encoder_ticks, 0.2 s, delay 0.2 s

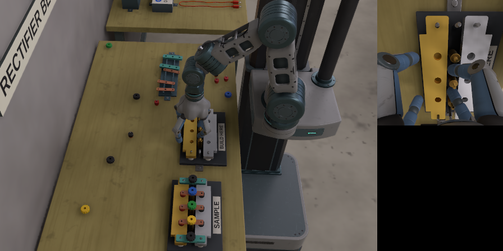R joints 13 85 7 132 -1 41 -144, 183 -317 48, 1 0 -100, 70 72 1, 78, tips 0 -64 158, 33 0 158, 0 33 158, -64 0 157. Torso joints 587. Base. Camera 1127 -303 1122, -67 -2 -75, -5 100 1
2201,3015,2129,3555,2042,2509,412,78,0,-64,158,33,0,158,0,33,158,-64,0,157,587,0,0,2048

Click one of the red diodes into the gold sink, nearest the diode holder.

2199,3011,2057,3525,2050,2608,413,78,0,-64,158,33,0,157,0,33,158,-64,0,157,587,0,0,2048
